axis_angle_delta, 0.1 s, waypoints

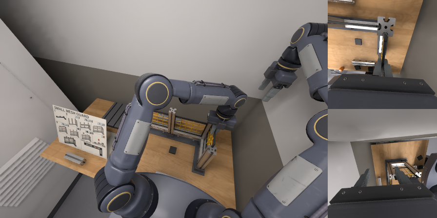R 566 -281 491, 0 0 -100, -100 0 0, 70. L 417 -126 313, -10 0 -100, 0 -100 0, 6. Base. Camera 48 22 839, 63 20 -75, 31 -95 0

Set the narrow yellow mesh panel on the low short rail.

right position: 0.0 0.0 0.0; rotation: -1.00 -0.01 -0.02 0.1
left position: 0.0 0.0 -4.1; rotation: 0.10 -0.99 -0.02 0.8; gripper: 0.0
base: 0.0 0.0 0.0
